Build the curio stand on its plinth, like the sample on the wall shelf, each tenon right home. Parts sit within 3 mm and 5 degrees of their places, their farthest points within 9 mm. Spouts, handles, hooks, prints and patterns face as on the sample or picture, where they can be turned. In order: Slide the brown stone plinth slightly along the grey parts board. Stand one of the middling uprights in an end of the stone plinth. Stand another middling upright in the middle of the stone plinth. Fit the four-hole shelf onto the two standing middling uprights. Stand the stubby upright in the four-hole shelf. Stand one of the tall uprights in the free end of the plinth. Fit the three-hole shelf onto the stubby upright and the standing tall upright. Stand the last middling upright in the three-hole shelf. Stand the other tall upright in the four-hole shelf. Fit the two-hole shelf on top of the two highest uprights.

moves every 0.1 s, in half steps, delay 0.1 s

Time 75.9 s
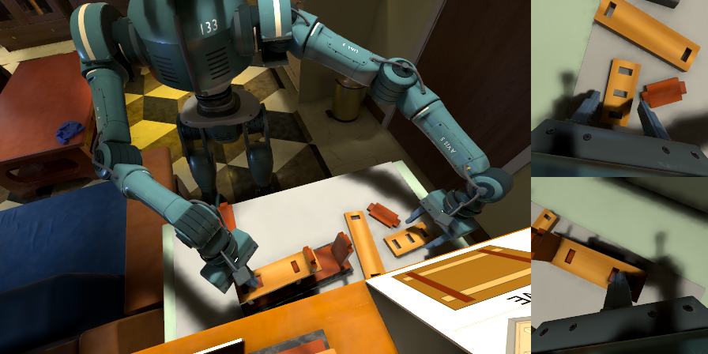C555 R483642277536590475442500418000e406603338 L595662312474596488463501593066e570589378

hold
hold
hold
L497518499
L496536500
L497540499
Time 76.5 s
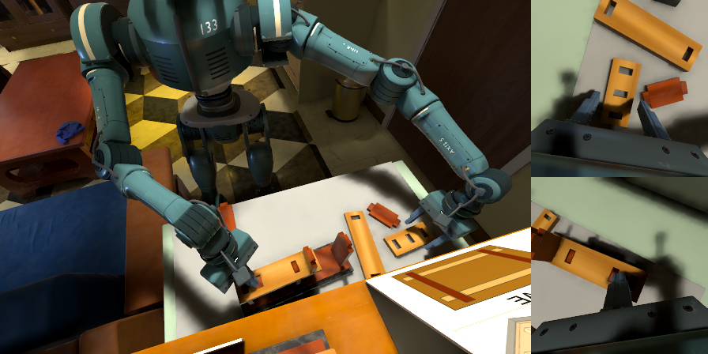C555 R483642277536590475442500418000e406603338 L594665312474596489463501593066e568591377

L501534497
L499520498
hold
hold
L501502497
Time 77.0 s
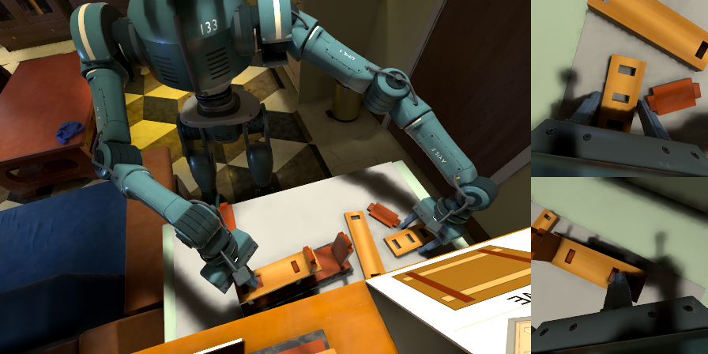C555 R483642277536590475442500418000e406603338 L594670312474596488463501593066e566593375

hold
hold
L502502499500500500460
L502502499500500500460
L499502498500500500460
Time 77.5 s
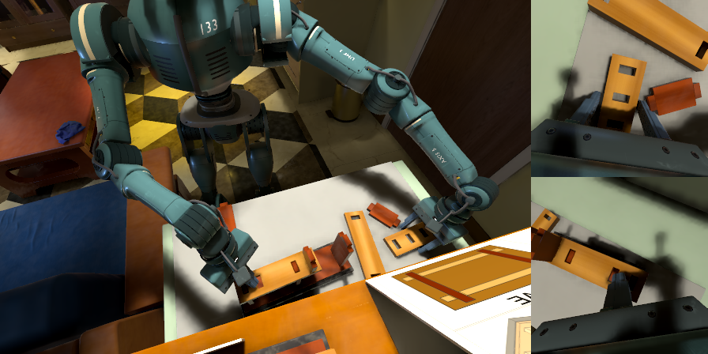C555 R483642277536590475442500418000e406603338 L594671312474596488463501593060e566593375

L499502498500500500460
L502502499500500500490
L502502499500500500490
L499502498500500500490
L499502498
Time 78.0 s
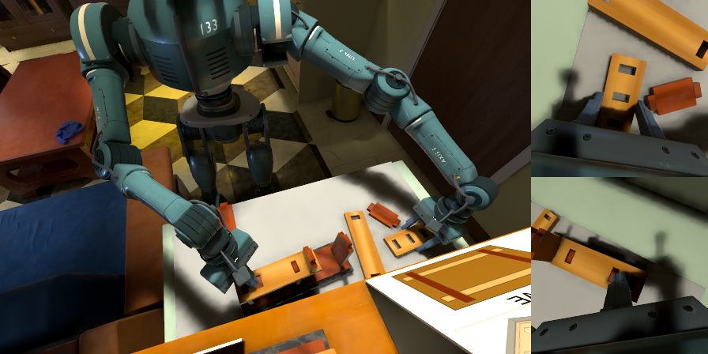C555 R483642277536590475442500418000e406603338 L594670312474596488463502593056e567593375

hold
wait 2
L501484497
L499462498
L500436500
L499420498
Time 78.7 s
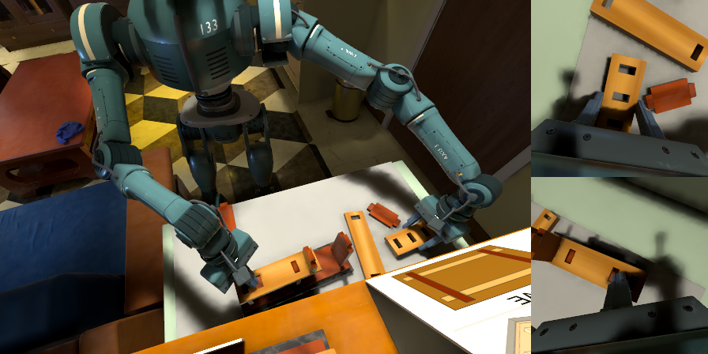C555 R483642277536590475442500418000e406603338 L594665312474596488463502593056e571589380

L494408496
L490406495503500501500
L484406493
L476410488
L457424483
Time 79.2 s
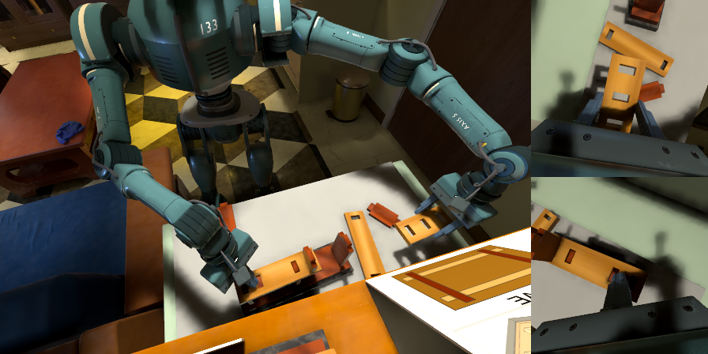C555 R483642277536590475442500418000e406603338 L591639311474596489463501593056e575578385

L437440477
L422456470
L416468466
L411474466
L411478466e489490477
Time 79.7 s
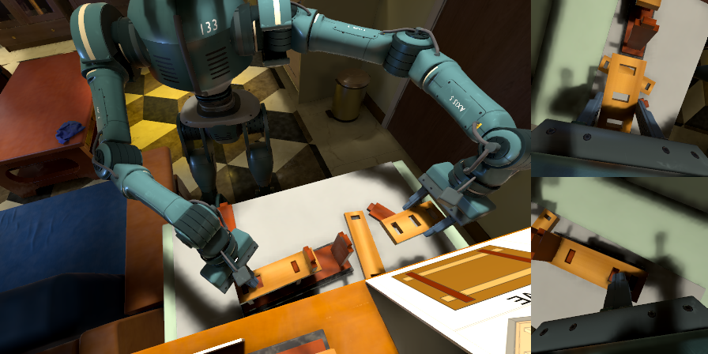C555 R483642277536590475442500418000e406603338 L571624304473596489463500593056e574575383

L411480466e486488469
L412486468
L419494469
L431504473
L457516483
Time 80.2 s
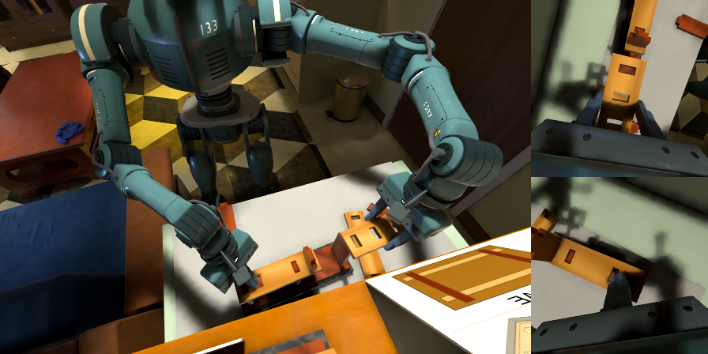C555 R483642277536590475442500418000e406604338 L547620296473596489464500593056e570574374

L482526492
L497518497
L501508497
L501502497
hold
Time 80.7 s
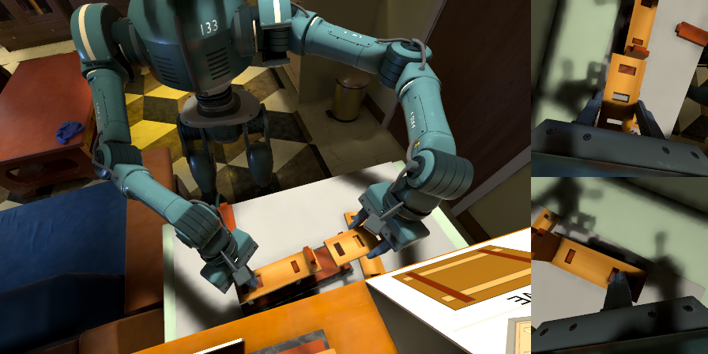C555 R483642277536590475442500418000e406604338 L543624294473596489464500593056e569576373

L499502498
L487504499
L472508500
L461512500
L454512499
L454514499
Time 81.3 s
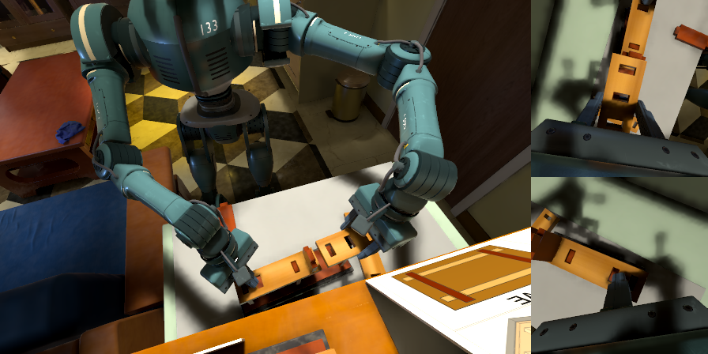C555 R483642277536590475442500418000e406604338 L536626294473596489463500593056e568577372

L461514500
L478516500
L493518498
L499518498
L501516497
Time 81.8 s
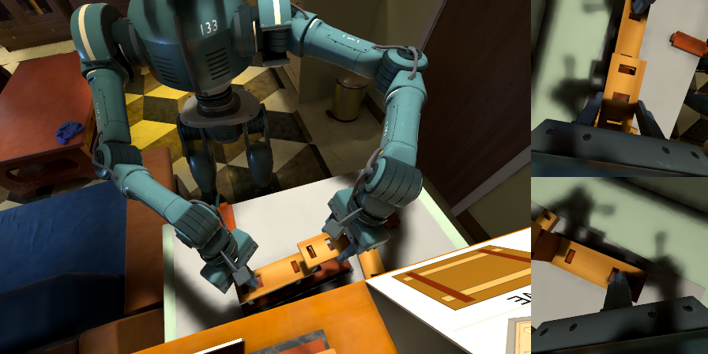C555 R483642277536590475442500418000e406604338 L529630295473596490464500593056e567578371

L501516497
L501520497
L501520497
L502516499
hold
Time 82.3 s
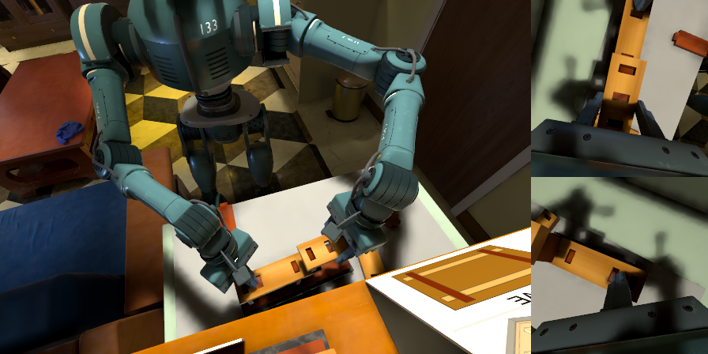C555 R483642277536590475442500418000e406604338 L529632294473596489463500593056e567579371

hold
L502514499
L502520499
L502524499
L502524499
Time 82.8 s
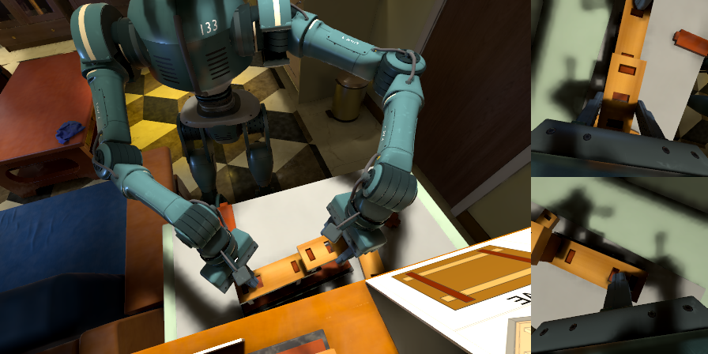C555 R483642277536590475442500418000e406604338 L529633294473596489463500593056e567580371

L502522499
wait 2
L502514499
L502506499502500499516
hold
L501502497
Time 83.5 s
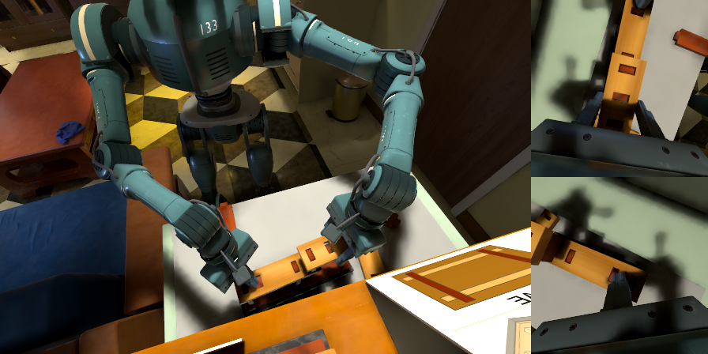C555 R483642277536590475442500418000e406604338 L529634294473596490463500593065e567580371

hold
hold
hold
L506482500500504496500
L513462506499508492500
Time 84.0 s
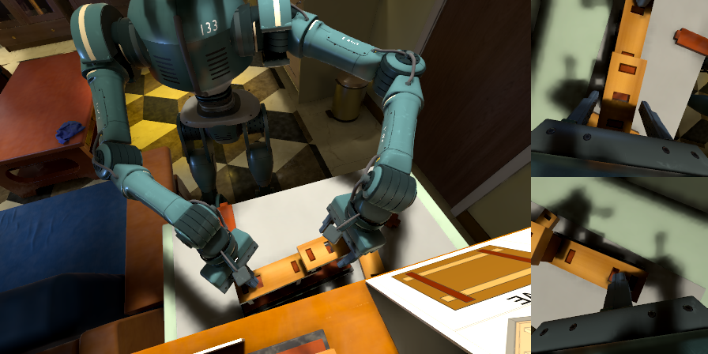C555 R483642277536590475442500418000e406604338 L530632295474596490465500594072e567579370

L526454516497516486500
L540458525496524480500
L547474531497526475500
L548492535497528475500
L547502537495528476500
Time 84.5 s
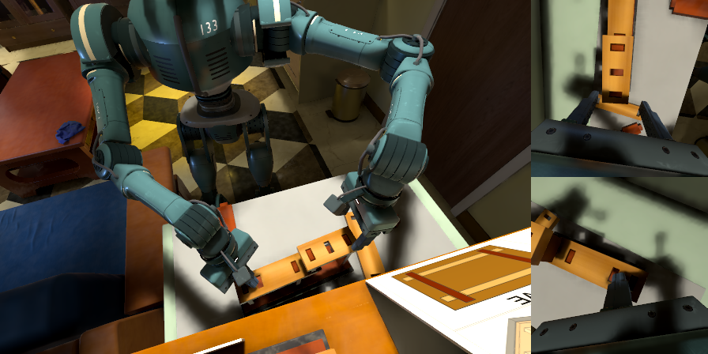C555 R483642277536590475442500418000e406604338 L540623302491599490486509599072e571574377

L548506539495528476500
L549506537497528475500
L549508537497528475500
L549508537498526477500
L549510537498526477500
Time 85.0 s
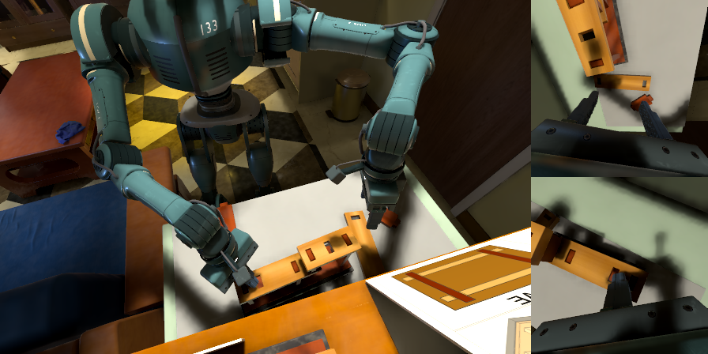C555 R483642277536590475442500418000e406604338 L553624313511598485515513598072e577573389

L546510536495528476500
L546512536495528476500
L548512535497528475500
L548514535497528475500
L546518536496526478500
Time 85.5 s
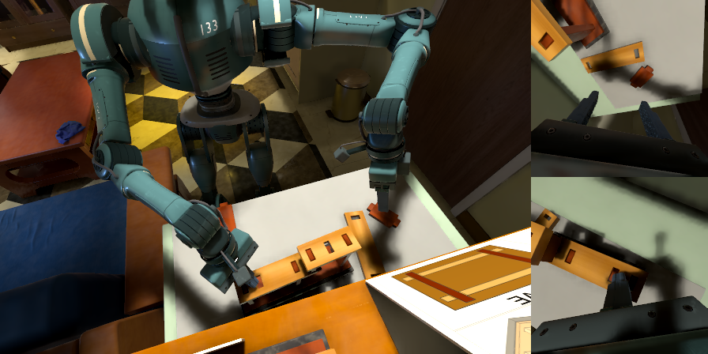C555 R483642277536590475442500418000e406604338 L566627324529593476544510589072e581572405

L545524534496526478500
L540548530496524478500
L533572524497522482500
L523586515497516486500
L514590508498510490500
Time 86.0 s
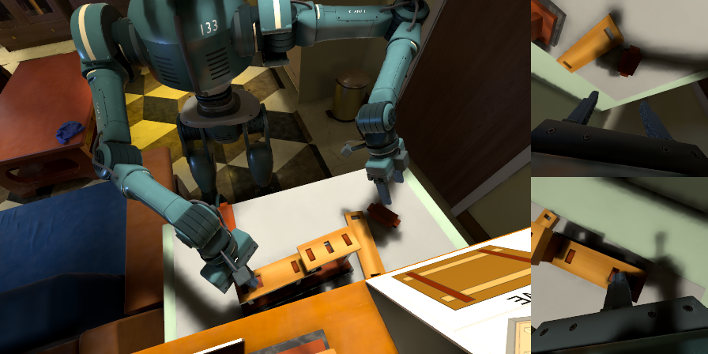C555 R483642277536590475442500418000e406604338 L576642332539585465563503578072e582573416

L506588504500506496500
L503582501499504498500
L502564499
L501544497
L499524498500500500500
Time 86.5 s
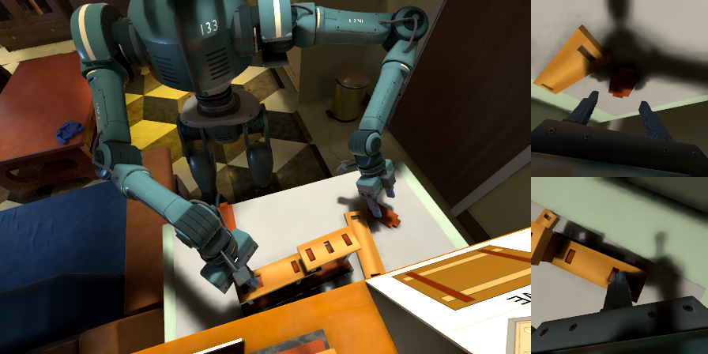C555 R483642277536590475442500418000e406604338 L577661332541584463566501575072e582577411

hold
Le501494497
hold
hold
L502520499502500499500
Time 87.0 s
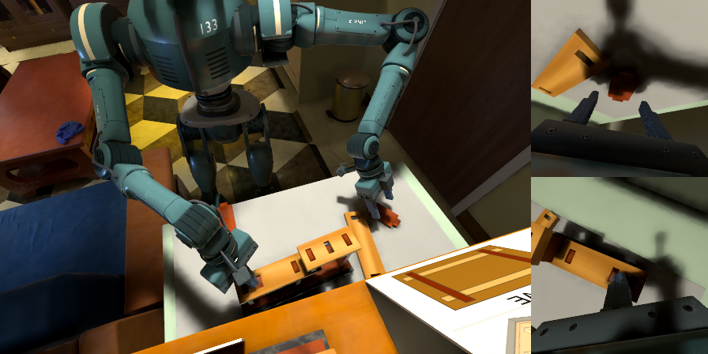C555 R483642277536590475442500418000e406603338 L577662332541583463566501575072e582577410

L504538499504502499500
L504540499
L501532497500500500500
L499520498
hold
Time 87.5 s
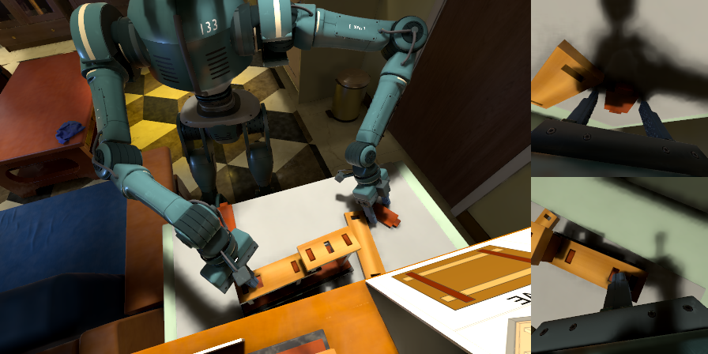C555 R483642277536590475442500418000e406603338 L578670332541584464566500575072e581580406

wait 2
L500502500500500500460
L500502500500500500460
L501502497500500500460
L501502497500500500460
L499502498500500500460
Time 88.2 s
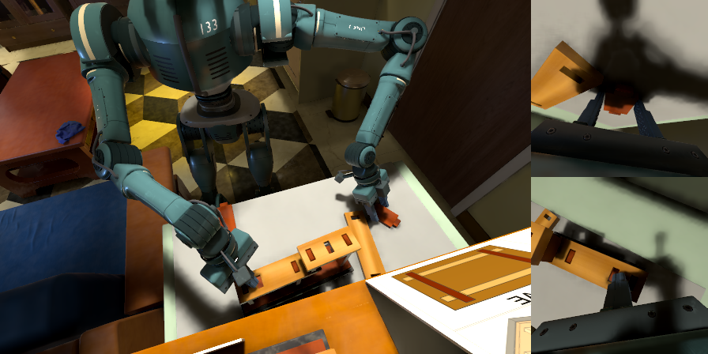C555 R483642277536590475442500418000e406603338 L578670332541583463566500575050e581580406

L500502500502500499490
L500502500503500501490
L501502497501500502490
L501502497500500500500
hold
hold
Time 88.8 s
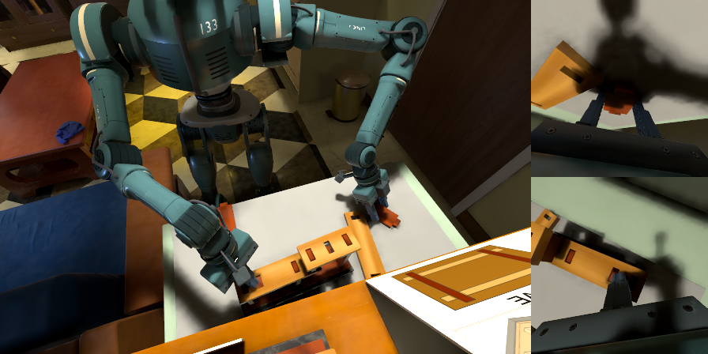C555 R483642277536590475442500418000e406603338 L578670332541584464566500575049e581580406

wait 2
L497484499500498506500
L497462497503494512500
L493446492505488519500
L484442487506486526500
L477446481505484530500
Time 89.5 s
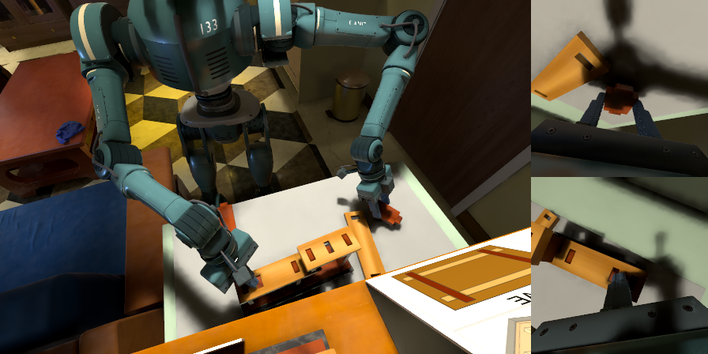C555 R483642277536590475442500418000e406603338 L576661331533589468561506579049e582576410

L474454478505484530500
L473460476505484530500
L471462475506484532500
L471462475508484531500
L471462475508484531500
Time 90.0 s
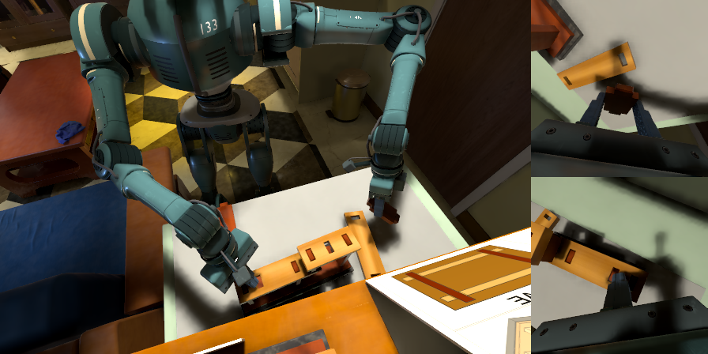C555 R483642277536590475442500418000e406603338 L568648325509596475545518588049e582574407

L471462475506484532500
L470462473505482530500
L472462472505482530500
L472462472506484532500e498492477
L470462473506484532500
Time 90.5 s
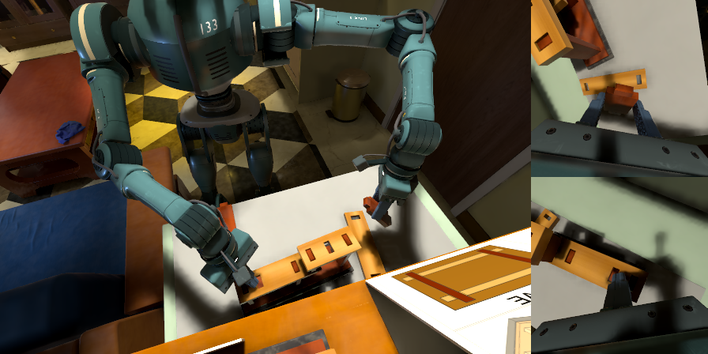C555 R483642277536590475442500418000e406603338 L560637319483597480523524594049e581573401

L470462473505484530500
L473464474505484530500
L472464472506484532500
L472464472506484532500
L472464472505484530500
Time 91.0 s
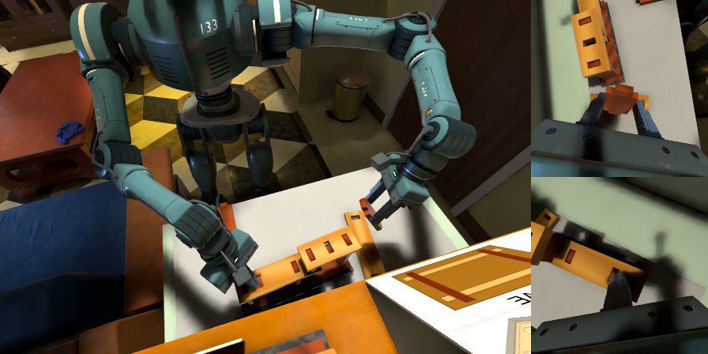C555 R483642277536590475442500418000e406603338 L552626311458588480502522597049e579573396

L472464472505484530500
L472466472505484530500
L471466470506484532500
L473464470508482531500
L476466471507482529500
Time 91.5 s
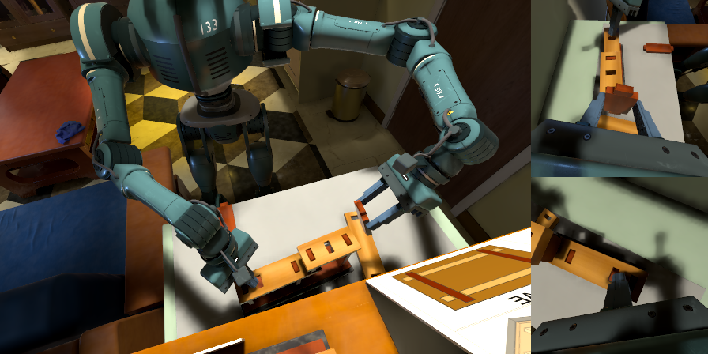C555 R483642277536590475442500418000e406603338 L544615304436573476481514597049e578574391

L476470473505484530500
L478480476505486528500
L483490479503488525500
L490506485503490518500
L496518491503492512500
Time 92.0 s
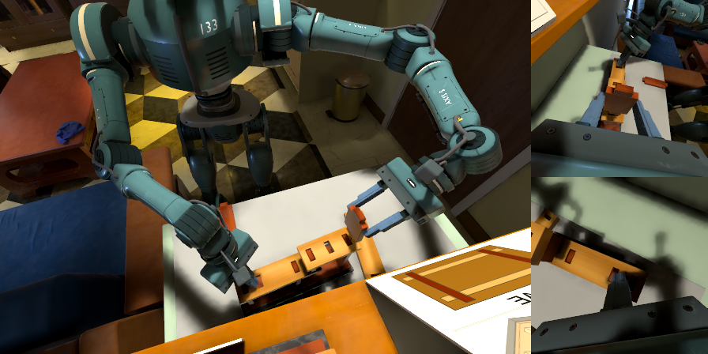C555 R483642277536590475442500418000e406603338 L538609298423556470465503594049e577577388

L499516496
hold
L502502499500500500500
hold
L499502496
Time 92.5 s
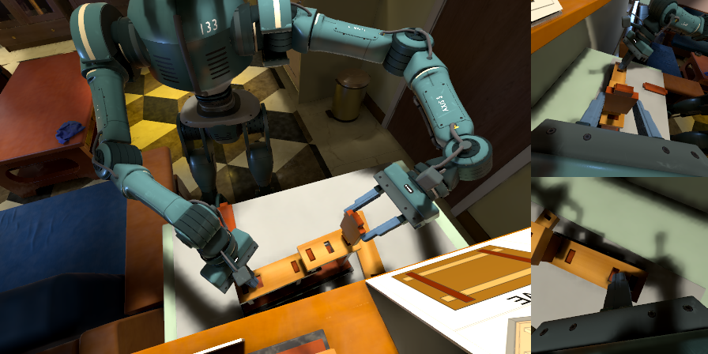C555 R483642277536590475442500418000e406603338 L538611297422554468463501593049e577578389

L486506491
L471508486e495496483
L461512483
L461512483
L474516489
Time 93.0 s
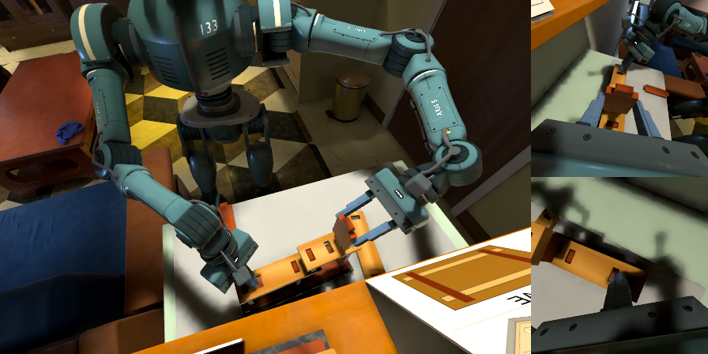C555 R483642277536590475442500418000e406604338 L531613294422554468463501593049e575578385

L489520494503502501500
L497520497
L501518497500500500500
L501518497
L501518497
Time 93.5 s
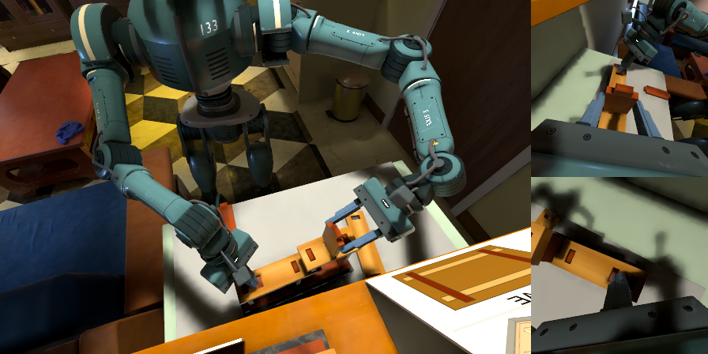C555 R483642277536590475442500418000e406604338 L528617293421553469463500593049e575579384

L501516497
hold
hold
hold
L501514497
L502518499
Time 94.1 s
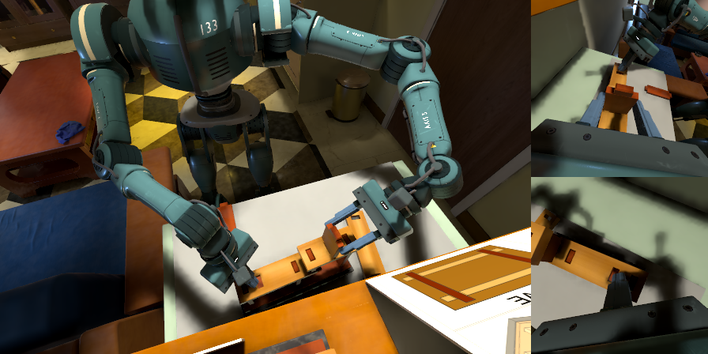C555 R483642277536590475442500418000e406604338 L528618293421553469463500593049e575580384

L502520499
L501520497
hold
hold
L501514497
L501506497503500497517
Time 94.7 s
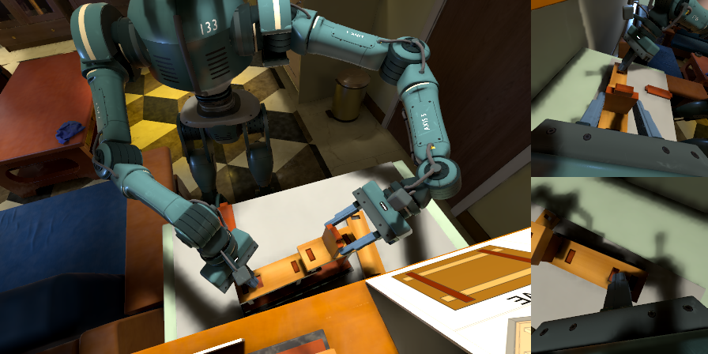C555 R483642277536590475442500418000e406604338 L528619293421553469463501593049e574580384

hold
L499502498
hold
hold
hold
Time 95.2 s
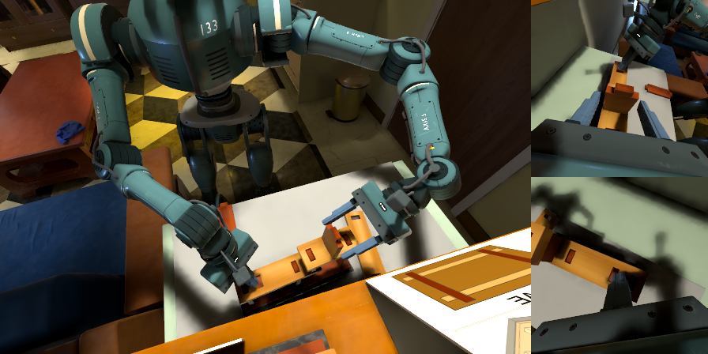C555 R483642277536590475442500418000e406604338 L528620293422554469463500593066e574580384

R493492503501500502500 L504484500499502496500
R481466507500502500500 L509460501495506493500
R457446510 L509432505493510488500
R432450512499502498500 L511414511491512482500
R411472509500504500500 L507406512489516478500
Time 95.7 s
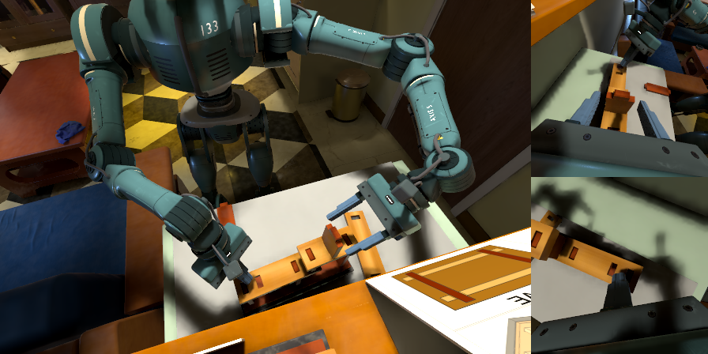C555 R476634279536590474441500419000e396604336 L530609294424558471469506595066e575575385

R402496506502504499500 L501410514489518477506
R397508506502504499500e416524520 L492424518486518475500e499460496
R397512506500504500540e418524526 L482442520485520474500
R399514505500504500540e418518528 L468470523485520474500
R398518503501504502540e422514531 L454498526487520473500
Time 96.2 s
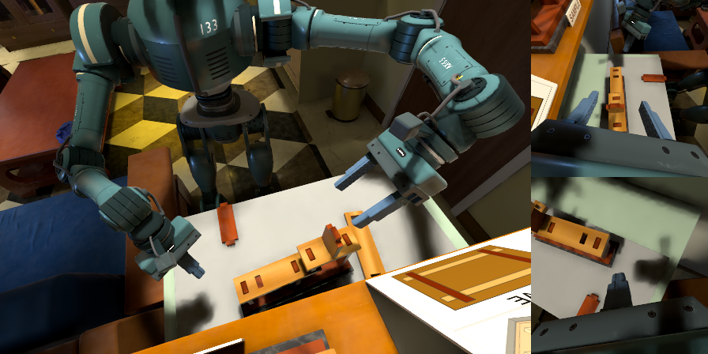C555 R449633281535589472438500422006e372609342 L528588299435572475489524597072e575566384

R398520503501504502540 L444522528487520473500
R401522504502504499540 L436538529486520475500
R410522505500504500540 L438542529486520475500
R422520503500502500532 L442542527487520473500
R441516502500502500500 L445542524487520473500
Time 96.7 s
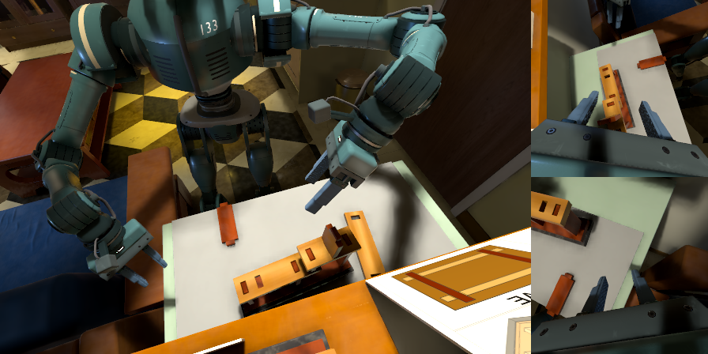C555 R422639283534589471435500424051e353611352 L511596307451584476515535592072e574565383

R460510501 L447540523486520475500
R479504502 L450538522486520475500
L453538523485520474500
R500502500 L454538520485520474500e481490469
L454538520487520473500
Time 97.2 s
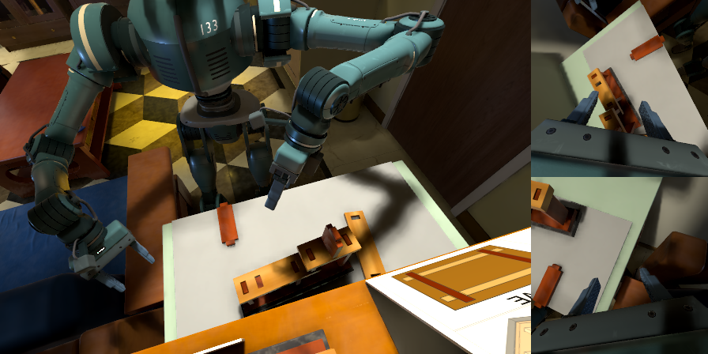C555 R414640283534589470435500424070e349611354 L497607313469591472542540582072e570564375

L454536520487520473500
L456536519486520475500
L455536518486520475500
L455538518487520473500
L455538518487518473500
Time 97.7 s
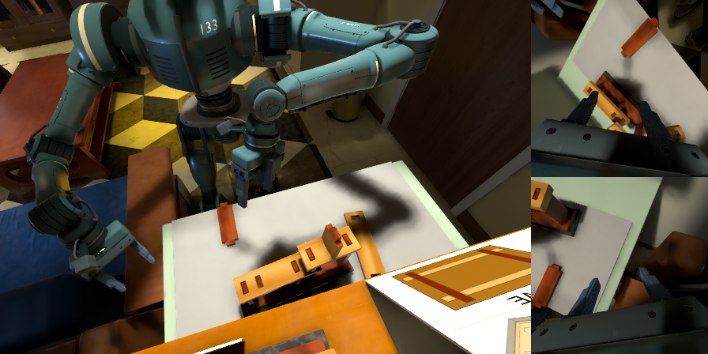C555 R414641283534589470435500424070e349611354 L484617318487592464566535566072e560564362

L455538518485518474500
L454538520485520474500
L453538518485520474500
L455540518488520475500e419504452
L455544518488520475500
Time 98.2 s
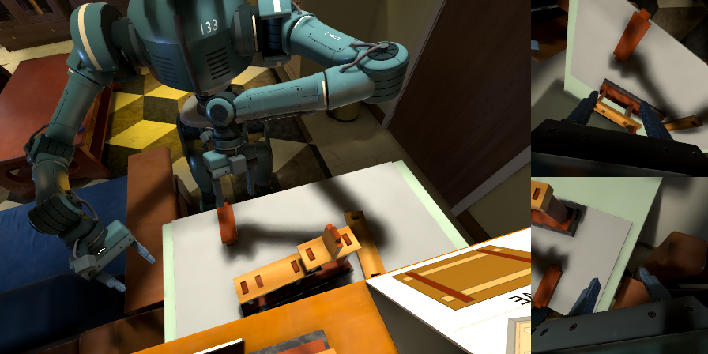C555 R414641283533589470434499424070e349611354 L471628323503588453585523548072e540565347

L457552517486520475500
L459560516486518475500
L465572514489516477500
L469580510490514480500
L481580507493510488500
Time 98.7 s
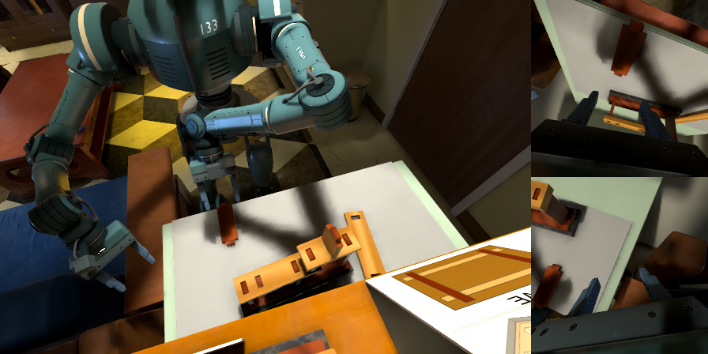C555 R414641283533589470434499424070e349611354 L460646328514580442595506531072e516575339

L491576504495506493500
L496560501499504496500
L498540501499502498500
L501520502
hold
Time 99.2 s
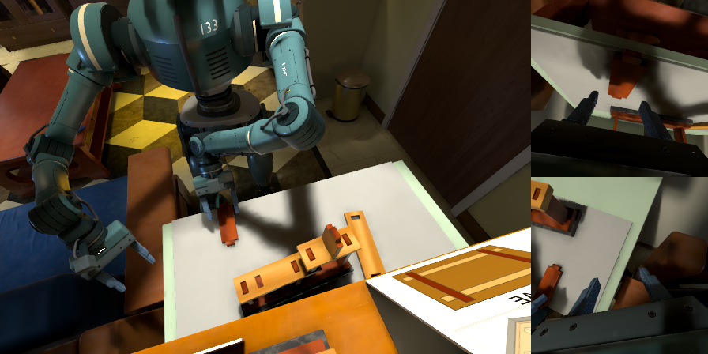C555 R414641283534589470435500424070e349611354 L458662328516577438596501527072e510583340

L500500500
hold
L500500500
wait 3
L501498502
hold
L500500500
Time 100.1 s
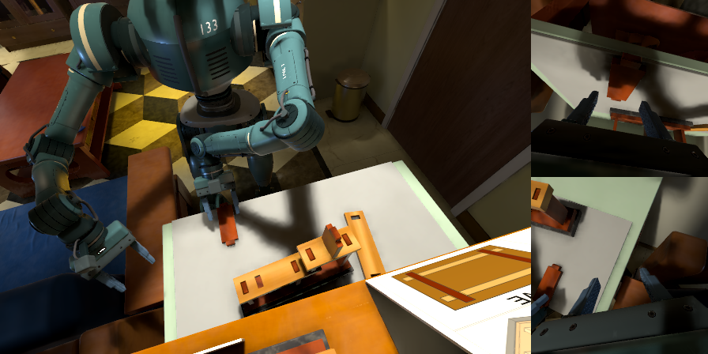C555 R414641283534589470435500424070e349611354 L458662329516577439596501527072e510583340

hold
L499510498
L499528498499502498500
L499536498
L498536501
L498526501
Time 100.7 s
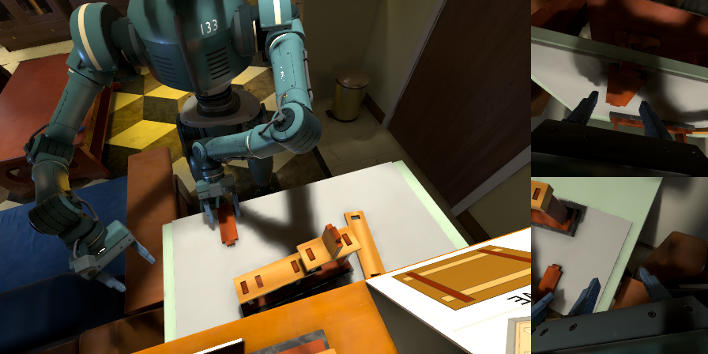C555 R414641283534589470434500424070e349611354 L458668328516577438597500526072e509587340

L500512500
hold
hold
hold
L500500500502500499460
L500500500502500499460
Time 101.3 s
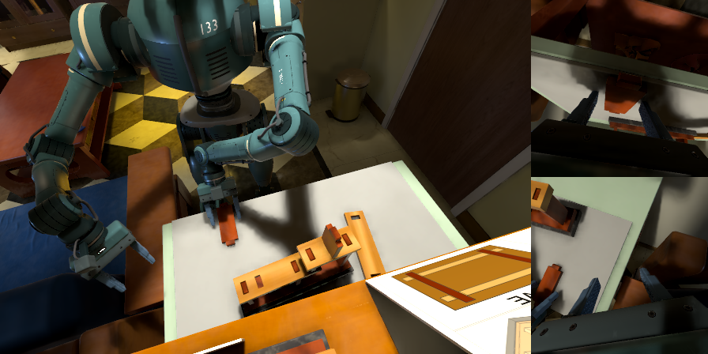C555 R414641283534589470435500424070e349611354 L458671328516577438597500526072e508588341

L500500500500500500460
L500500500500500500460
L500500500500500500460
L500500500500500500490
L500500500500500500490
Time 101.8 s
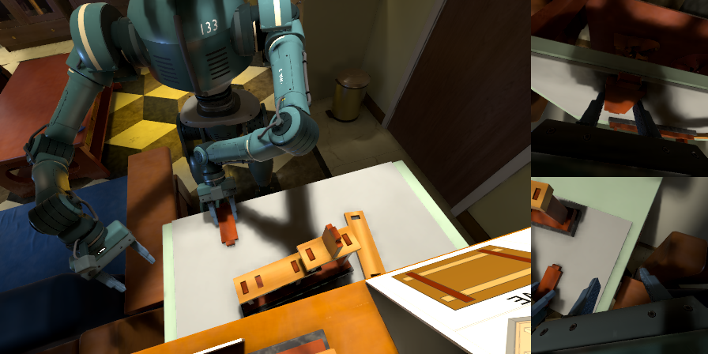C555 R414641283534589470435500424070e349611354 L458671328517577439597500526049e508588341

L500500500500500500490
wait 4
L500478500501496504500
L500454500503494507500
L500430500507490512500
L502410499508486516500
L503398497511482522500
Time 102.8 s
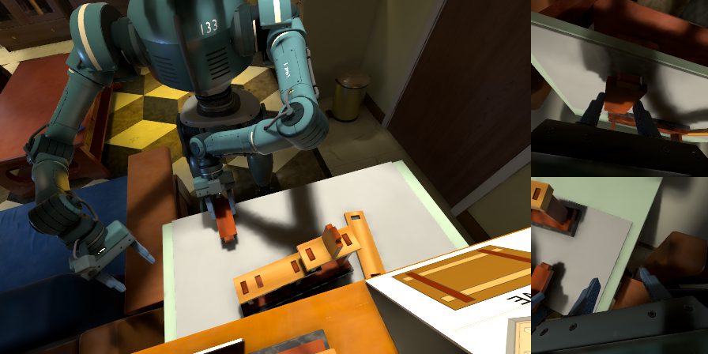C555 R414641283534589470435500424070e349611354 L458656328514581443594507533049e515579340

L503398492511480523500
L506408489514478525500
L509420486514478525500
L512434480512478525500
L513448478513478527500
